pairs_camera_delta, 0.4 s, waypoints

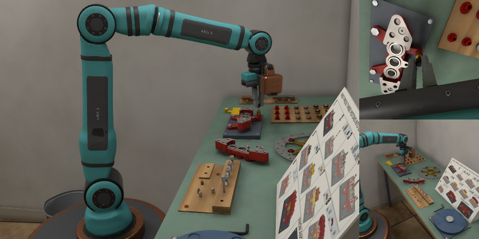R 292 -61 1392, 9 94 32, 96 -17 23, 11. Camera 505, -9 -94 -32

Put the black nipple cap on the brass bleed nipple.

position x=+1 y=+10 z=+3 grip=-11
